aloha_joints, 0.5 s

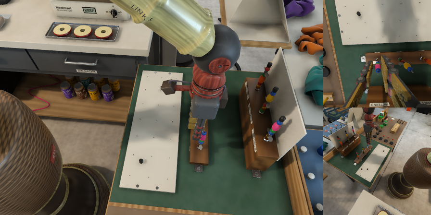R joints 7 23 27 82 0 48 8, 654 -77 121, 0 0 -100, 26 97 0, 22. Torso joints 257. Camera 514 -365 665, 9 57 -82, 99 -16 -1
[0.123, 0.397, 0.476, 1.427, -0.002, 0.834, 0.141, 0.17, 0.257]

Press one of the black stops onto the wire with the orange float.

[-0.039, 0.381, 0.506, 1.466, -0.004, 0.784, 0.305, 0.17, 0.257]
